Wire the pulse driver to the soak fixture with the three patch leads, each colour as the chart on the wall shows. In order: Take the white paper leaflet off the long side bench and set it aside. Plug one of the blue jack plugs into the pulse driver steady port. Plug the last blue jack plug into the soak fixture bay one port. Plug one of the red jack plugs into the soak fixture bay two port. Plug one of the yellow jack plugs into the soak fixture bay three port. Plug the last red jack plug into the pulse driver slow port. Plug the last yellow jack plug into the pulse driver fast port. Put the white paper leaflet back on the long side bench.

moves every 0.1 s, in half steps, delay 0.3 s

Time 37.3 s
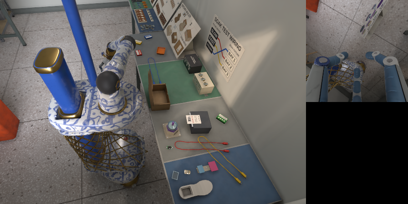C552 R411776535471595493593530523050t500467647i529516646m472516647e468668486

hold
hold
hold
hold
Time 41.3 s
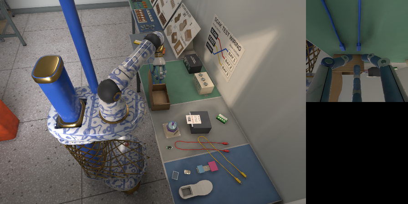C552 R522738487511579439592469477026t500479646i518511647m482510646e503644458

R504544505500496500500
R501534503
R500518500
hold
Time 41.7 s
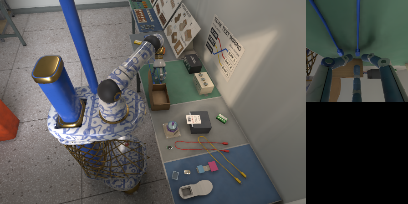C552 R523744487512579439593469479026t500479646i518511647m482510646e503647459

Rt500499501
hold
Rt500501501i498498500m502499500
Rt500503501i496497500m504498500
Rt500504501
Rt500504500i496497500m504498500
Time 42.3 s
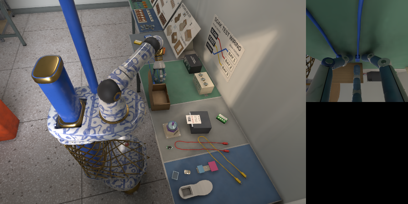C552 R522747488513579440593469479025t500480646i518511647m482510646e502650460

Rt500505500i496497500m504498500
Ri496498500m504498500
Rt500503498i495497497m504497497
Rt500509494i487491491m512493492
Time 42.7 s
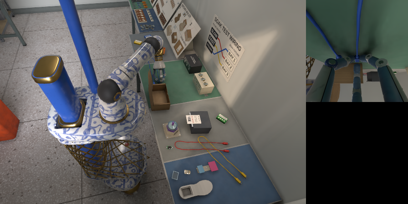C552 R523747488513579440593469479015t500485646i514508647m486508647e502651460

Rt500513492i482488487m516491489
Rt500508496i491492494m506497497
Rt500509495i488490492
Rt500510495i487489491m503498499
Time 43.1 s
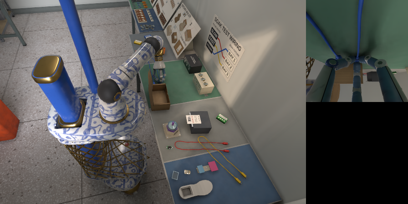C552 R523747487513579440593469479006t500487645i510508646m494503642e502651460

R500496500i487488491
R499482502i488488491
R498466503i488487491
R500458504e503476490
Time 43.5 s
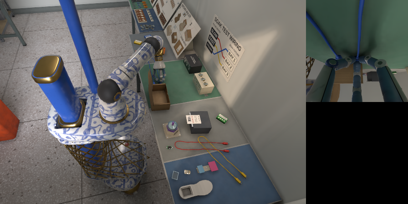C552 R523747487513579440593469479004t500488645i510508646m496503641e502651460

R501462503
R501476503
hold
Ri489486491
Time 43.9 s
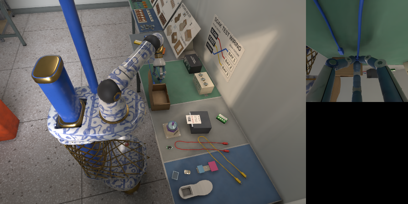C552 R523740488513579440593469479004t500487645i510507646m496502642e502647459

hold
R500496500500498500500
R502474504500496500500
R507456509500490500500t500511494i488485490m502500499
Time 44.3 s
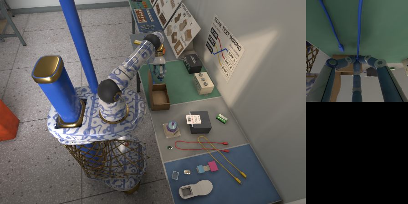C552 R523738489513579440593469479004t500487645i511507646m496502642e503645458

R520460517500470500500
R537476524498452499500
R545488529498444499500t501512494m501500500
R550494530498440499500t501514493i486484488m503499499
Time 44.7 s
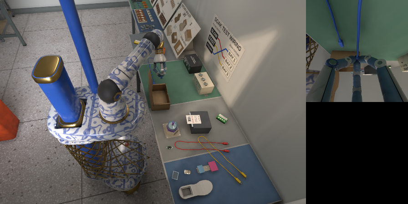C552 R524732490517579441594469485004t500487645i511507646m496502641e502642458

R550494530499438497500t501515491i484482486m505497497e501480491
R548494529499436497500t501517490i482481484m507496495e506476485
R548496529499438497500t501517490m506496496
R550494530502438497500t501517490m505497497
